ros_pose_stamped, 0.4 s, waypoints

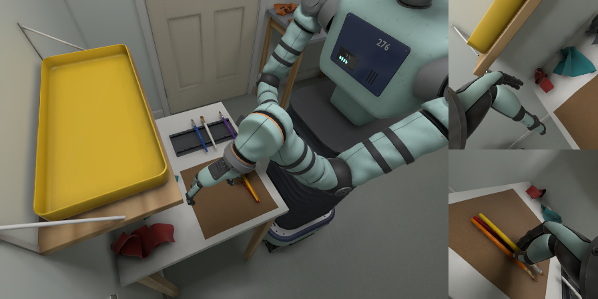R 389 14 26, 0 0 -100, 100 4 0, 8, tips 13 29 105, 18 49 106, 4 49 106. L 547 123 245, 0 0 -100, -100 0 0, 81, tips 13 10 103, 18 -89 104, 3 -90 105. Base. Camera 626 338 709, -26 -54 -80, -92 40 3
right_pose: {position: {x: 0.3890, y: 0.0144, z: 0.0259}, orientation: {x: -0.694, y: -0.720, z: 0.000, w: 0.001}}
right_gripper: {position: 0.0076}
right_thumb: {thumb_x: 0.0130, thumb_y: 0.0286, thumb_z: 0.1049}
right_index: {index_x: 0.0180, index_y: 0.0486, index_z: 0.1060}
right_middle: {middle_x: 0.0037, middle_y: 0.0489, middle_z: 0.1056}
left_pose: {position: {x: 0.5475, y: 0.1231, z: 0.2448}, orientation: {x: 0.707, y: -0.707, z: -0.001, w: 0.000}}
left_gripper: {position: 0.0806}
left_thumb: {thumb_x: 0.0128, thumb_y: 0.0103, thumb_z: 0.1033}
left_index: {index_x: 0.0178, index_y: -0.0890, index_z: 0.1043}
left_middle: {middle_x: 0.0034, middle_y: -0.0895, middle_z: 0.1053}
base: {forward: 0.0000, left: 0.0000, turn_left: 0.000}

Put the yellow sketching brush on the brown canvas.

right_pose: {position: {x: 0.3882, y: 0.0152, z: 0.0264}, orientation: {x: -0.694, y: -0.720, z: 0.000, w: 0.001}}
right_gripper: {position: 0.0154}
right_thumb: {thumb_x: 0.0129, thumb_y: 0.0237, thumb_z: 0.1049}
right_index: {index_x: 0.0180, index_y: 0.0546, index_z: 0.1059}
right_middle: {middle_x: 0.0037, middle_y: 0.0547, middle_z: 0.1056}
left_pose: {position: {x: 0.5474, y: 0.1223, z: 0.2454}, orientation: {x: 0.707, y: -0.707, z: -0.001, w: 0.000}}
base: {forward: 0.0006, left: 0.0000, turn_left: -0.001}
